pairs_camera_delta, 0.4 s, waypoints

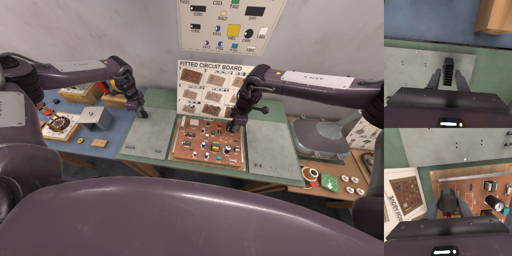R 220 -16 664, -1 52 85, -15 84 -52, 45. L -297 -93 746, 0 52 85, 14 -84 52, 36. Base. Camera 636, 0 -52 -86

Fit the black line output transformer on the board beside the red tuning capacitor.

R: position x=+0 y=+1 z=+2 rotation rx=+0.2 ry=+0.1 rz=-0.6 grip=-10 | L: position x=+0 y=+2 z=+3 rotation rx=+0.5 ry=+0.1 rz=-0.2 | base forward=-1 left=+0 turn_left=+0.0
